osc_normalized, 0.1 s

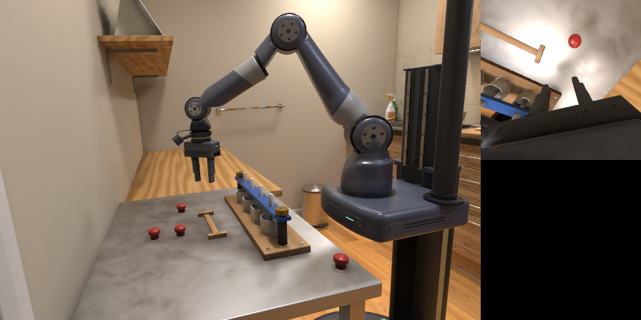R 518 -198 100, -1 0 -100, 70 -72 0, 45. Base. Camera 644 725 342, -26 -95 -20, -96 27 -6

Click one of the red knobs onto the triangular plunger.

[0.136, 0.008, -0.068, 0.003, -0.004, 0.193, 0.18, 0.000, 0.000, 0.000]
